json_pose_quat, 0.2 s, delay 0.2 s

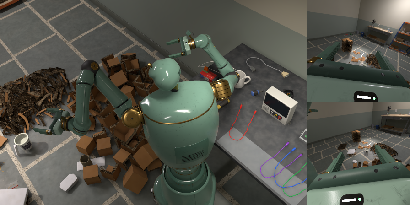R 489 -96 1152, 20 97 -15, 97 -17 14, 93. L 123 647 1280, 54 84 -7, 84 -55 -4, 110. Base. Camera -901 269 2421, 63 -10 -77, -28 -95 -11
{"right": {"position": [0.489, -0.096, 1.152], "rotation": [0.374, -0.551, -0.523, -0.532], "gripper": 0.093}, "left": {"position": [0.123, 0.647, 1.280], "rotation": [0.336, -0.650, -0.337, -0.592], "gripper": 0.110}, "base": [0.000, 0.000, 0.000]}

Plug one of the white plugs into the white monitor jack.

{"right": {"position": [0.527, -0.145, 1.130], "rotation": [0.270, -0.695, -0.368, -0.555], "gripper": 0.076}, "base": [0.000, 0.000, 0.001]}
